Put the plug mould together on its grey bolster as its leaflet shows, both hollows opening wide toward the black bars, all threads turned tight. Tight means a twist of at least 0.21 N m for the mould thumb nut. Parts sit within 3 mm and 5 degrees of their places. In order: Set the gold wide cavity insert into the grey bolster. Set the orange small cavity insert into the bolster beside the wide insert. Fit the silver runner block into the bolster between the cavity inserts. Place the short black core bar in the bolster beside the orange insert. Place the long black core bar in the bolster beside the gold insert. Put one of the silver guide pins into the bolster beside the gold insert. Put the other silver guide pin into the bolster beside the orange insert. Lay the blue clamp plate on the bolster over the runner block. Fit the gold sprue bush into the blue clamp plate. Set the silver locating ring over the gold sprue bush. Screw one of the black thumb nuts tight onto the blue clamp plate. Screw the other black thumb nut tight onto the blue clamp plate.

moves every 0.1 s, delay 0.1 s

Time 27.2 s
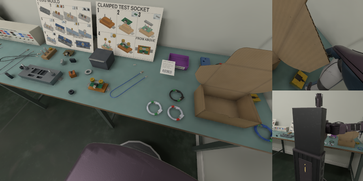C556 R654597316500600500503500600055t513506605i520573605m505573605r492533556l482533550e614545242

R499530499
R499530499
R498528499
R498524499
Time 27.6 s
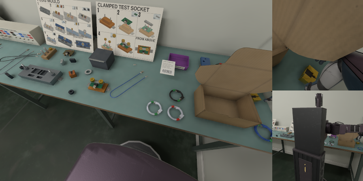C556 R654610316500600500503500600055t513506605i520573605m505573605r492533556l482533550e614552244

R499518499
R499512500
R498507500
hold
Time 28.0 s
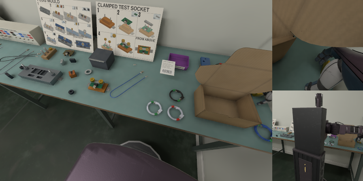C556 R654616316500600500503500600055t513506605i520573605m505573605r492533556l482533550e613556245

hold
R499498499
R499493499
R499485499
